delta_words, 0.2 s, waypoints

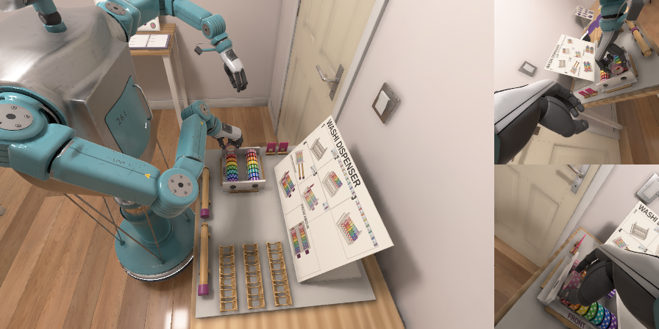R -38 667 628, -1 99 14, 100 0 9, 22, tips 15 22 124, 16 72 125, 6 45 63. L -19 545 837, 17 99 2, -64 9 76, 16, tips 16 -31 124, 24 -62 125, 6 -62 125. Base. Camera 760, 3 78 63, 100 -4 0

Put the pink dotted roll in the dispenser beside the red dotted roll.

R right 0 tipaway 0 close 15t502512498i501488498m500500500 L right 0 open 1t500500500i500500500m500500500 B500500500
